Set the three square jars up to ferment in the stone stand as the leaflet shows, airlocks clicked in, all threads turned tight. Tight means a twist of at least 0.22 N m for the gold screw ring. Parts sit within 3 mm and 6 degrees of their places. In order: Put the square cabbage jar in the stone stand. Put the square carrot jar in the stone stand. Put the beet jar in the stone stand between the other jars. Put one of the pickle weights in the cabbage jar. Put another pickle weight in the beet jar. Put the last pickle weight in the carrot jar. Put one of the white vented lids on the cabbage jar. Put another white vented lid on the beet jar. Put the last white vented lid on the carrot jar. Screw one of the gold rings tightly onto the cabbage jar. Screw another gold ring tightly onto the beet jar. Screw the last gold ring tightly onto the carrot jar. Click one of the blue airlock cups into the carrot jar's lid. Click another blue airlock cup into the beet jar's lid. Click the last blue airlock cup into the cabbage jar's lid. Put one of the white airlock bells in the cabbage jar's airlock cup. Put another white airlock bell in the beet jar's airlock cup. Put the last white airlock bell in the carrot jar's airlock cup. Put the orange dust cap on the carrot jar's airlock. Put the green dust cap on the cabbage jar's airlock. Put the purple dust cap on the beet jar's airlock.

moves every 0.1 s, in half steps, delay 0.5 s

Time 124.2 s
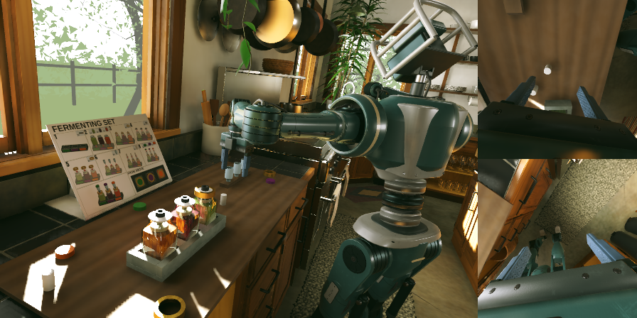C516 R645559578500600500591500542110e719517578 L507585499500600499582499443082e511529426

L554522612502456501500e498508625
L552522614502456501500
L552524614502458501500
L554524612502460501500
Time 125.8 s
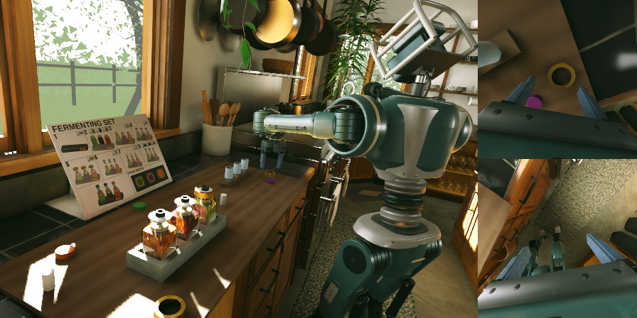C516 R645559578500600500591500542110e719517578 L548608589500600499589501545082e530543518

hold
hold
L497516500501500498500
L496530502
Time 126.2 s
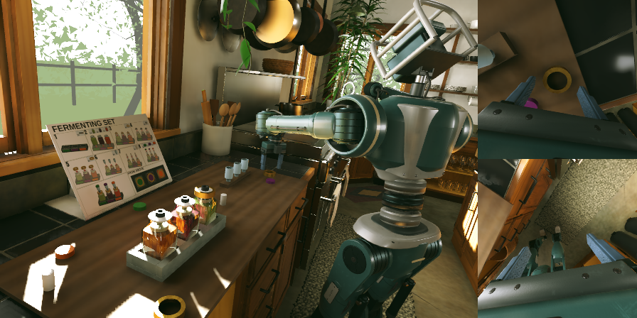C516 R645559578500600500591500542110e719517578 L548608590500600499589500545082e530543519

L497532503
L500526503502500501467
L500516500
hold
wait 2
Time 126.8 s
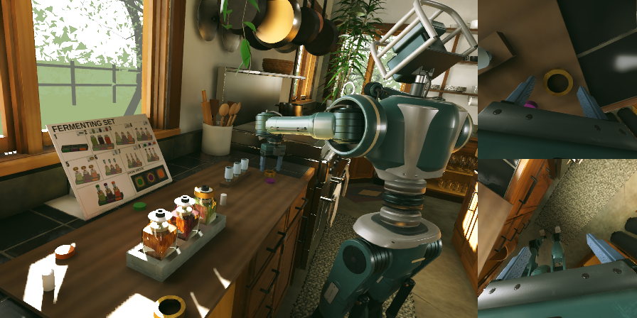C516 R645559578500600500591500542110e719517578 L548612590501600500589499545082e531545519

hold
L498494496
L490476481500494500500
L481456460498484499500
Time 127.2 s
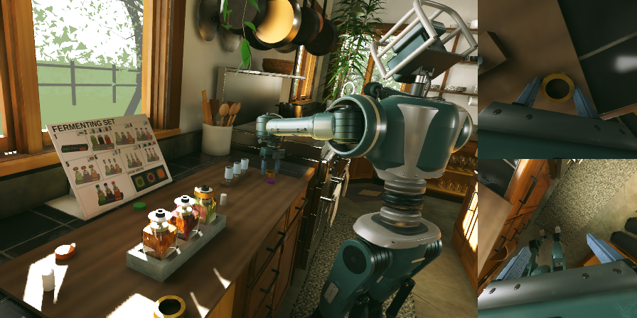C516 R645559578500600500591500542110e719517578 L548615590500600500589500545058e531546519

L468450430498470499500
L453456404498460499500
L447464390498450499500e426476399
L448470386498442499500e435476391
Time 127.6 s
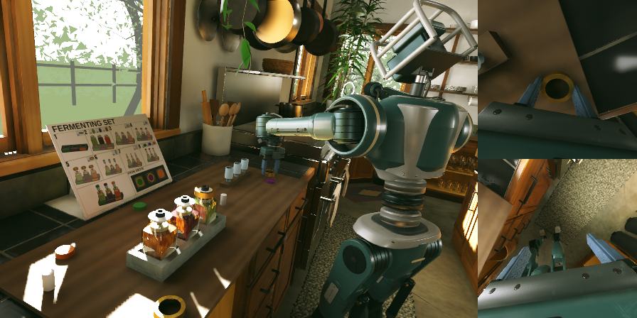C516 R645559578500600500591500542110e719517578 L547613589500600500588500547058e529545517

L449472387498438499500
L446472388498434499500
L445472386498434499500
L448472386497434500500
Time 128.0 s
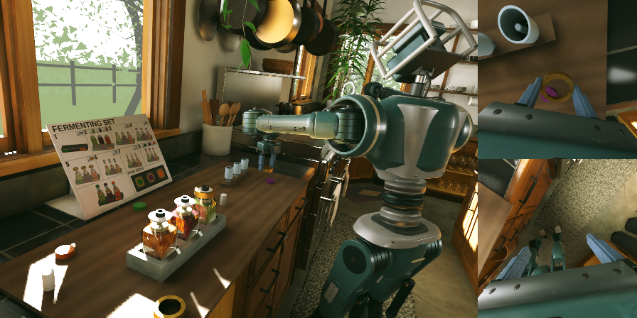C516 R645559578500600500591500542110e719517578 L538603570500600501571499570058e514540500

L448472386497430500500
L446472388498426499500
L445472386498424499500
L445472386498424499500
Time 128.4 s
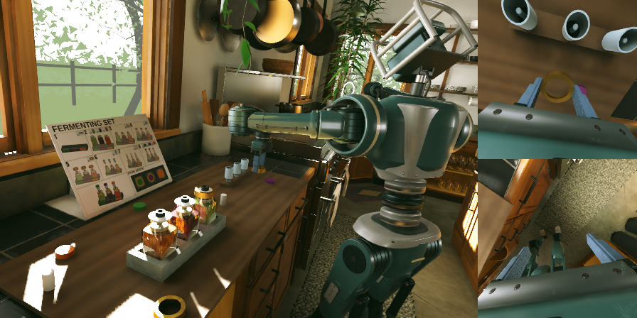C516 R645559578500600500591500542110e719517578 L527597545500600501531499595058e504536474

L445472386498424499500
L446472388498426499500
L446470388498426499500e549488397
L448472389498426499500e556494408
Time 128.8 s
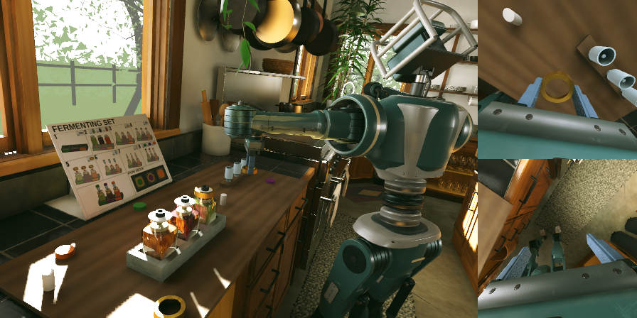C516 R645559578500600500591500542110e719517578 L516591521500600501478499597058e504532447

L448472389497426500500e559494416
L446472388497428500500e559492429
L445472389498432499500e559494435
L445472389500434500500e554496449
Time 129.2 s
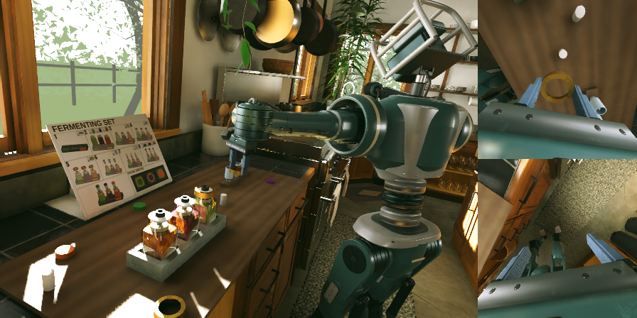C516 R645559578500600500591500542110e719517578 L504584496500600501429500570058e514528422

L448472389499436502500e549496458
L448472389497438500500e542498467
L446474388497442500500
L446484388497446500500
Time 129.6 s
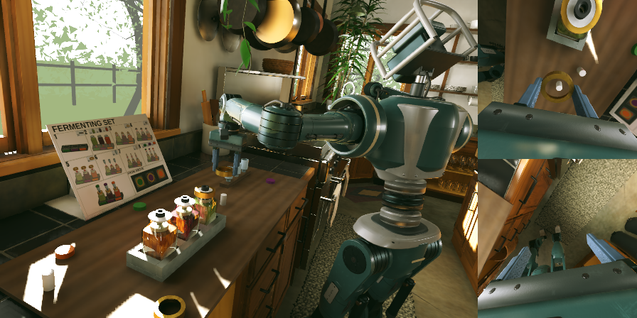C516 R645559578500600500591500543110e719517578 L493578472501600501403501523058e527527405

L450504396499452502500
L458526411499462502500e512504492
L472544441499478502500e507510495
L487548473500490500500e501510498
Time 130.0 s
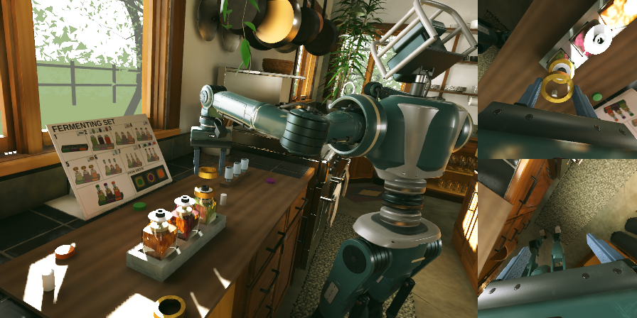C516 R645559578500600500591500542110e719517578 L482572447501600500403501476058e536526398

L497532492e501508498
hold
hold
hold
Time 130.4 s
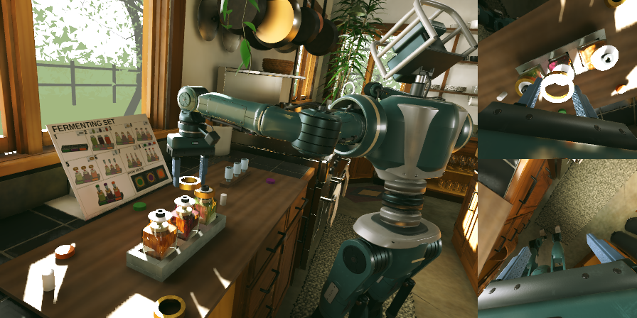C516 R645559577500600500591500542110e719518578 L473577428501600500414501450058e540526395

hold
hold
hold
Re500488500 L500502500511500509500e522498487
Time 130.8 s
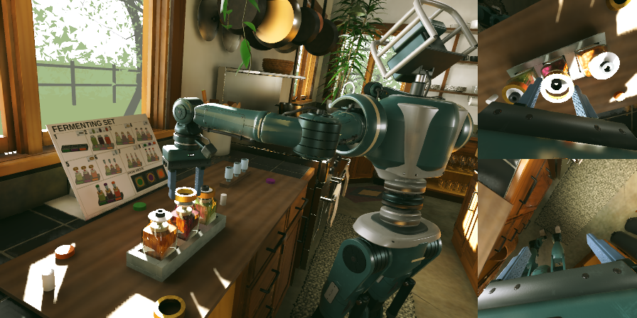C516 R645559578500600500591500543110e719517578 L473581427501600500414501448058e540527395

L503504500523500517500
L505508497527500518500
L503510497527500515500
L498508499516500509500
L499508502
L497506503
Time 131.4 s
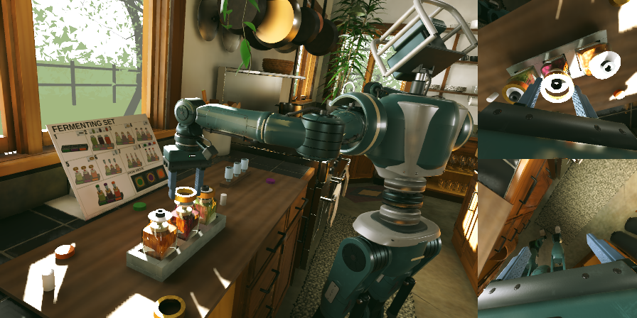C516 R645559578500600500591500542110e719516578 L473581427494600508414499448058e544527393

L496502507
L496502507497500500500
L495502506493500496500
L496502505487500491500
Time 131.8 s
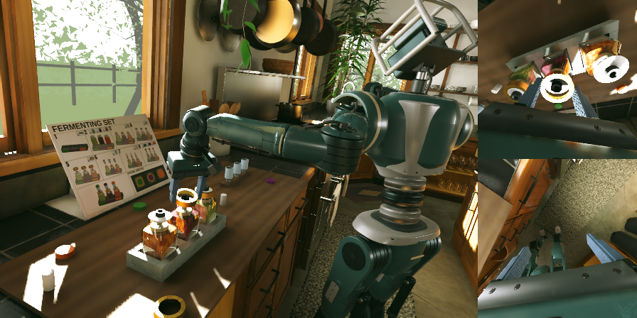C516 R645559578500600500591500542110e719516578 L473583427487597520414500448058e550532390

L499504504481500489500e464482517
L499506504479500487500
L499506504482500490500
L499504502488500492500
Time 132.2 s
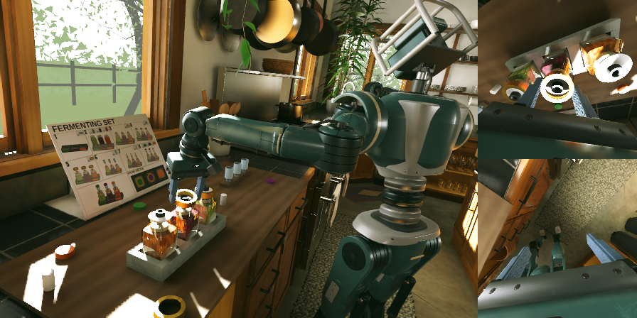C516 R645559577500600500591500542110e719516578 L473584428489598517414499448058e548531391

L500502497493500496500
L500502497
hold
hold
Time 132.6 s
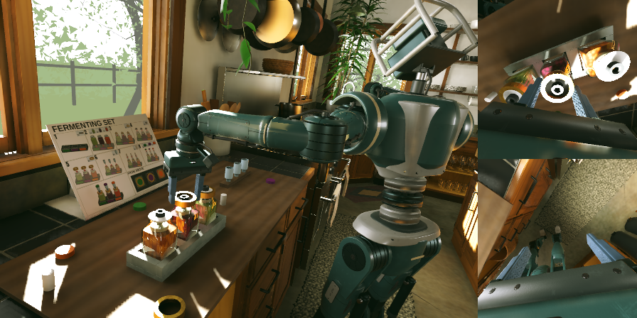C516 R645559578500600500591500542110e719516578 L473585428498600503414500448058e541527394

hold
hold
hold
L499498502
hold
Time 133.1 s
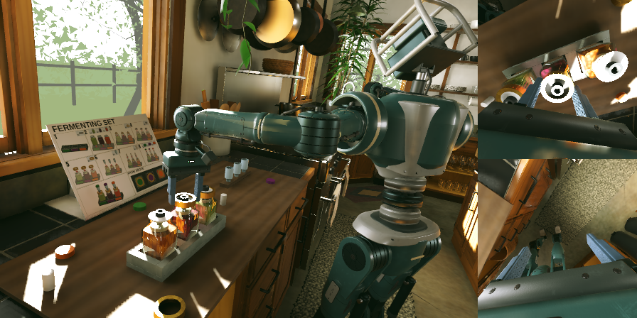C516 R645559578500600500591500542110e719516578 L473585428499600500414499448058e540526395

hold
L499502502
L499506502500508500500
L499506502500548500500e501506498
L499508502500590500500
L499508502500608500500e501504498
L499508502500612500500e500504500
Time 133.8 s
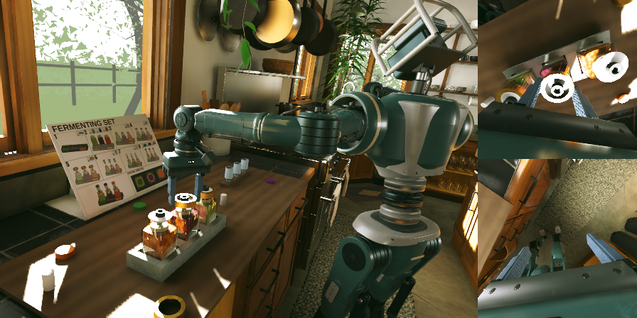C516 R645559578500600500591500542110e719516578 L473585428500600500415500448058e540526395

L499508502497614500500e500504500
L499508502499614502500e500502500
L497508503500614500500e500502500
L497508503500612500500e499500502
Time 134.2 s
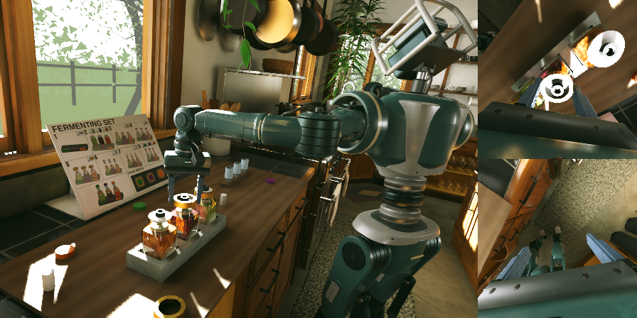C516 R645559578500600500591500543110e719516578 L473585428500600500400500500058e540526395

L497506503500612500500
L497506503500614500500e501502498
L499508502500614500500
L499508502502614501500e501502498
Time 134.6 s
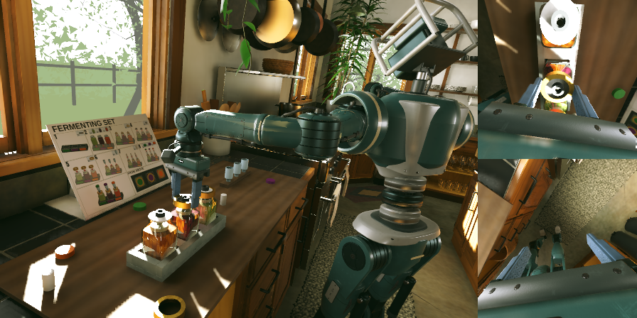C516 R645559578500600500591500542110e719516578 L473586428500600500433500574058e539527395

L499506502500612500500e501504498
L499506502500614500500
L499506502500614500500e501502498
L499506502500612500500
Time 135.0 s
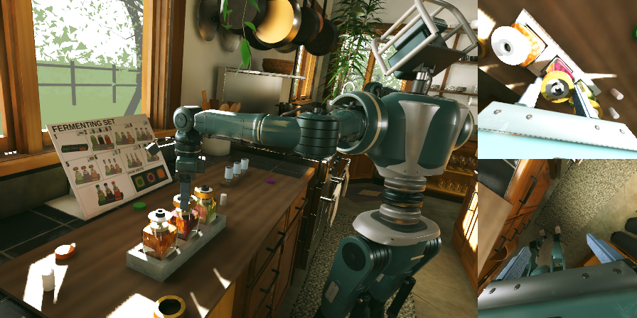C516 R645559578500600500591500542110e719516578 L473586428500600500510500599058e539526395

L499506502500614500500e501502498
L499506502500614500500
L499506502500612500500e501502498
L499506502500614500500
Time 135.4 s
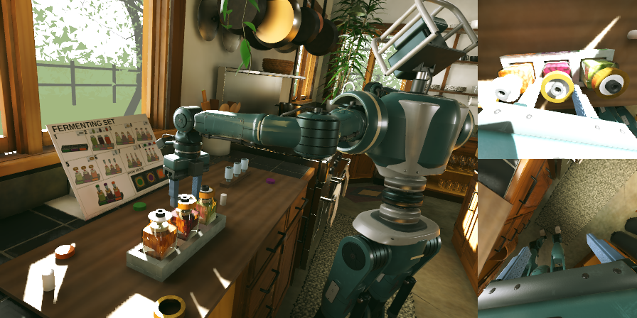C516 R645559578500600500591500542110e719516578 L473586428500600500581500559058e539526395

L499506502500614500500e501504498
L497506503500614500500
L497506503500614500500e497504500
L497506503500614500500
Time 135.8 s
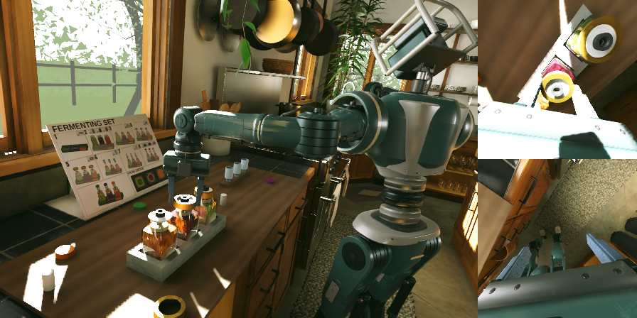C516 R645559578500600500591500542110e719516578 L473586428500600500598500480058e539526395

L497508503500614500500e501502498
L497508503502606501500e501504498
L497506503502566501500e501504498
L497506503500526500500
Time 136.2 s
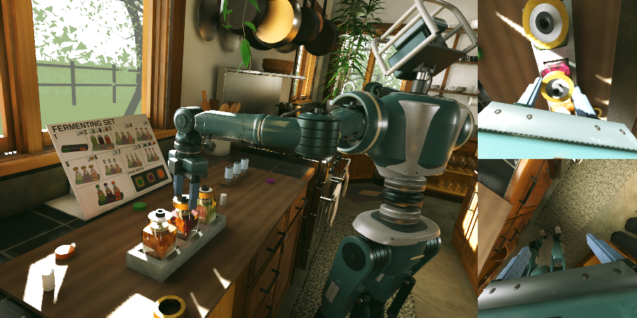C516 R645559578500600500591500542110e719516578 L473586428500600499550499414058e539527395

hold
hold
L499502502500500500500
hold
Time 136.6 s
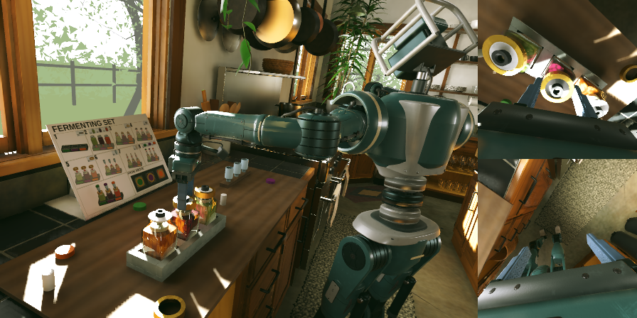C516 R645559577500600500591500542110e719516578 L473586428500600500483499401058e540527395

hold
hold
L500500500
hold
hold
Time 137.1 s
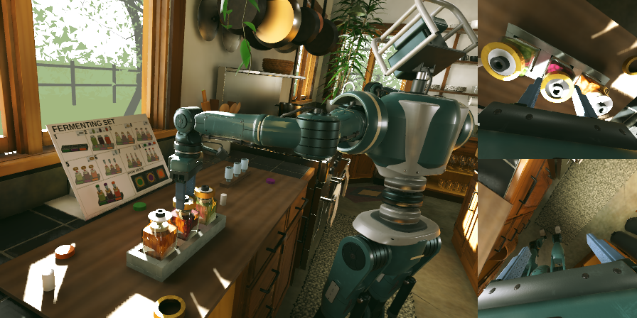C516 R645559578500600500591500542110e719516578 L473586428500600499481499402058e539527395

hold
L500500500500500500513
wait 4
L499502502502470501500
L499506502502426501500e501502498
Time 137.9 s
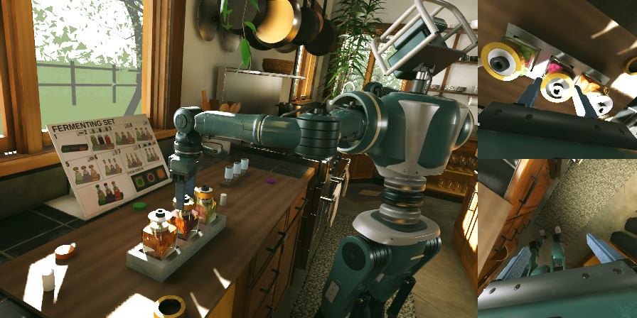C516 R645559578500600500591500542110e719516578 L473586428500600499481499402069e540527395

L499506502500398500500
L499502502500390500500e497502500
L500500500500388500500
L500500500502388501500e501502498
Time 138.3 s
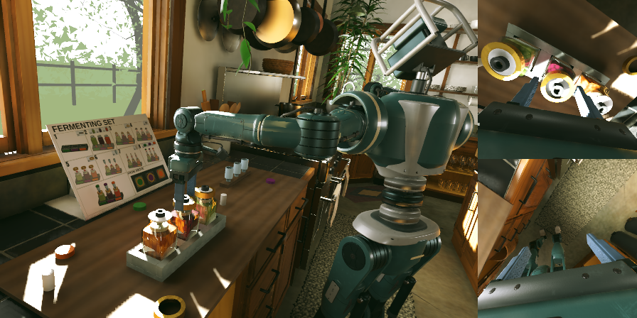C516 R645559578500600500591500542110e719516578 L473586428500600500489500401071e540526395

L500500500502388501500
L500500500500390500500e498504499
L500500500500388500500
L499502502500388500500e498502499
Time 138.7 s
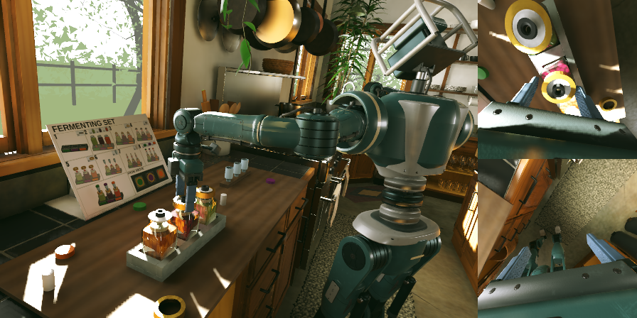C516 R645559578500600500591500542110e719516578 L473587428500600500563500423071e539526395

L500500500500388500500
L500500500500388500500e498502499
L500500500500388500500
L500500500500388500500e501502498
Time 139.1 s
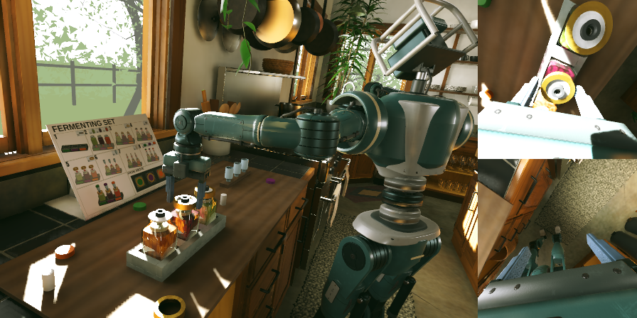C516 R645559578500600500591500542110e719516578 L473587428500600500600500495071e539527395

L500500500499388502500
L500500500499390502500e501502498
L500500500502388501500
L500500500502388501500e501502498
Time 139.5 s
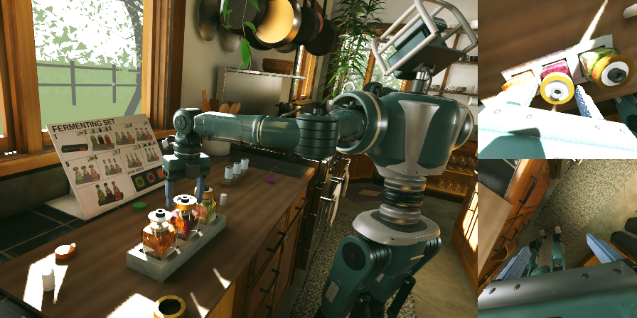C516 R645559578500600500591500542110e719516578 L473587428500600500570500571071e539527395

L500500500500388500500
L500500500500388500500e498502499
L500500500500388500500
L500500500500388500500e498502499
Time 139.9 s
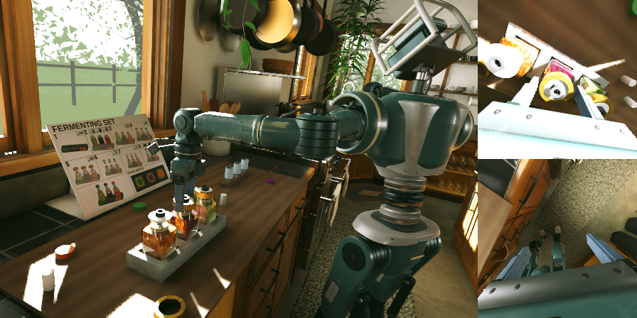C516 R645559578500600500591500542110e719516578 L473587428500600500494500600071e539527395

L500500500500390500500
L500500500500388500500e498502499
L500500500502388501500
L500500500502388501500e501502498
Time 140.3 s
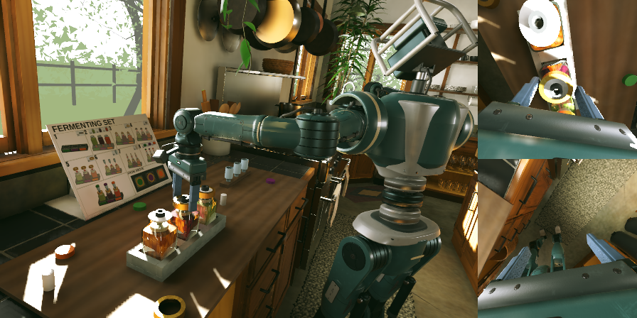C516 R645559578500600500591500542110e719516578 L473587428500600500421500562071e539527395

L500500500500418500500
L500500500500462500500
hold
hold
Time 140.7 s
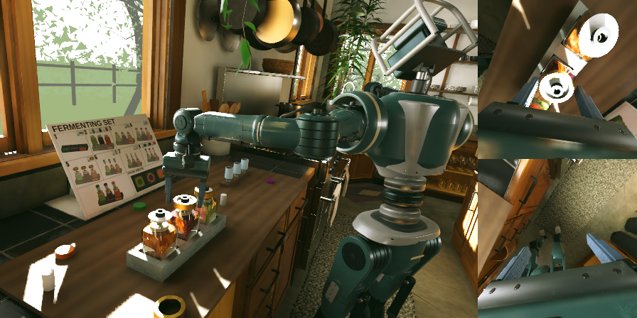C516 R645559578500600500591500543110e719516578 L473587428499600500401499483071e539527395

L500500500500500500478
hold
hold
hold
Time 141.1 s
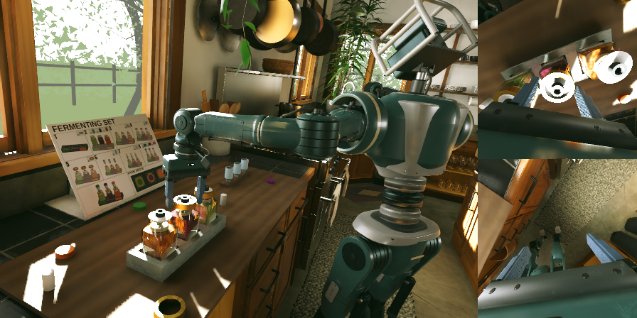C516 R645559578500600500591500542110e719516578 L473587428499600500414499448071e540527395

hold
hold
L500500500500542500500
L500500500500586500500e497502500
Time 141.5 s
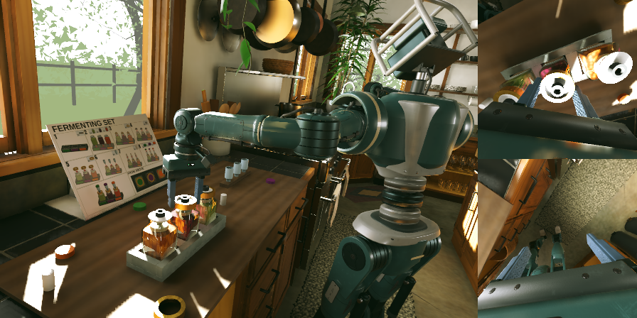C516 R645559578500600500591500542110e719516578 L473587428499600500414499448058e540527395

L498500499498600499500
L498500499498602499500e497502500
L499500502500602500500
L497502500500602500500e498502499
L497502500499600502500
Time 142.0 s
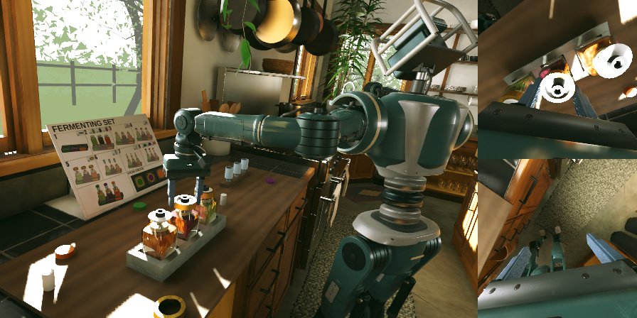C516 R645559578500600500591500542110e719516578 L473587428499600500403499477058e540527395

L497502500499600502500e501502498
L497502500500602503500
L496502502500602503500e501502498
L496502502499602502500
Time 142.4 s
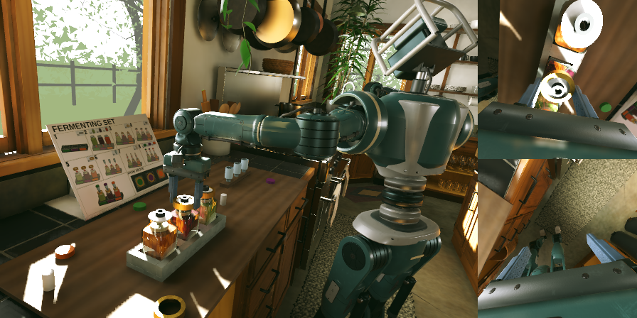C516 R645559578500600500591500543110e719516578 L473587428501600500414500550058e539527395

L496502502499602502500e498502499
L496502502502602501500
L497502503502602501500e501502498
L497502503500602503500
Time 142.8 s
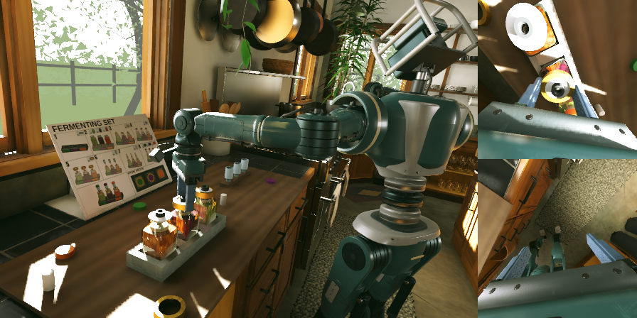C516 R645559578500600500591500542110e719516578 L473587428500600500471500596058e539527395

L497502503500602503500e503502497
L497502503500604503500
L497502503502602501500e501502498
L496502505502602501500
